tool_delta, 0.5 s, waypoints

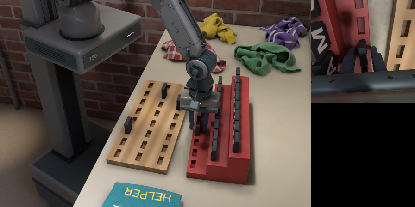R 113 770 877, 0 100 0, -98 0 19, 30. Base. Camera 821, -2 61 79, 100 3 0

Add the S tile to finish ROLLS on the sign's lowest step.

R500500440 B500500500
